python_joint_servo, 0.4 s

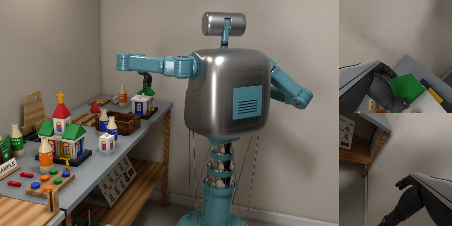R joints -45 34 23 143 31 -64 16, 249 -350 0, -9 0 -100, 100 0 -9, 96, tips 15 -12 123, 21 106 124, 4 106 125. L joints 96 45 -96 89 91 -46 -3, 578 175 149, 2 0 -100, -69 73 -1, 53, tips 16 -8 125, 21 -76 125, 4 -76 125. Torso joints 320. Base. Camera -1279 1075 664, 82 -48 -31, -49 -87 4
right.servo_j([-0.777, 0.590, 0.409, 2.505, 0.537, -1.112, 0.284])
right.gripper.move(0.096)
right.move_thumb(0.015, -0.012, 0.123)
right.move_index(0.021, 0.106, 0.124)
right.move_middle(0.004, 0.106, 0.125)
left.servo_j([1.683, 0.782, -1.680, 1.557, 1.584, -0.804, -0.050])
left.gripper.move(0.053)
left.move_thumb(0.016, -0.008, 0.125)
left.move_index(0.021, -0.076, 0.125)
left.move_middle(0.004, -0.076, 0.125)
torso.move(0.320)
base.move(0.000, 0.000, 0.000)

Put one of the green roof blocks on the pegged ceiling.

left.servo_j([1.681, 0.782, -1.681, 1.557, 1.581, -0.802, -0.049])
left.gripper.move(0.057)
left.move_thumb(0.015, -0.007, 0.125)
left.move_index(0.021, -0.079, 0.126)
left.move_middle(0.004, -0.079, 0.125)
